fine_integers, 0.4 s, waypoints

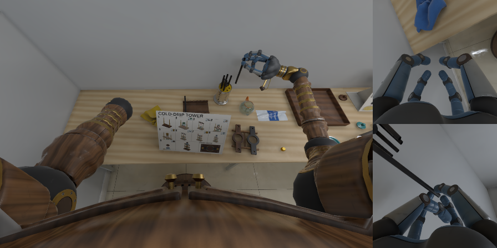R 771 -349 384, 42 91 -1, 1 1 100, 0, tips 0 34 119, 11 -1 179, 0 35 179, -16 0 182. L 206 611 213, 37 31 -87, 33 -93 -19, 38, tips 0 29 179, 29 0 179, 0 -29 179, -29 0 179. Base. Camera 100 -3 952, 45 -1 -89, -2 -100 0
77091,-34864,38445,4450,20013,19778,0,0,3405,11946,1068,-80,17904,36,3451,17908,-1640,9,18224,20586,61079,21270,-27789,-4089,-6181,3788,0,2890,17899,2885,-4,17882,-6,-2857,17882,-2883,1,17883,0,0,0

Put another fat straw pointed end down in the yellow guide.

77122,-35059,38647,4291,19830,19850,0,0,3411,11936,352,-73,17512,34,3447,17901,-1022,4,17944,20527,61102,21272,-27805,-4100,-6182,3791,0,2855,17925,2876,-4,17924,-6,-2861,17924,-2872,1,17925,-3,-7,2
